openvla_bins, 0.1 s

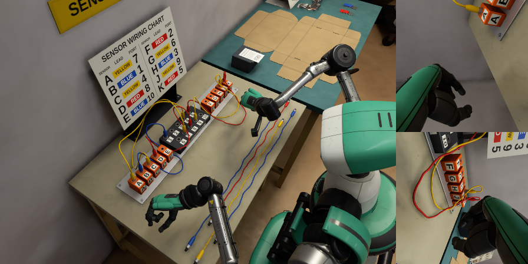R 235 -119 1183, 39 -4 92, -83 -45 33, 10, tips 15 29 124, 15 65 125, 7 43 74, -10 40 66, -22 39 60. L -127 283 843, -37 90 23, 89 42 -20, 10, tips 15 -29 124, 15 -65 125, 7 -43 74, -10 -40 66, -21 -39 60. Base. Camera 1805, 2 -63 -78

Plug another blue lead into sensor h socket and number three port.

128 128 128 128 128 128 27 128 128 128 128 128 128 128 128 128 128 128 128 128 128 128 129 131 127 123 132 131 27 128 128 128 128 128 128 128 128 128 128 128 128 128 128 128 128 128 128
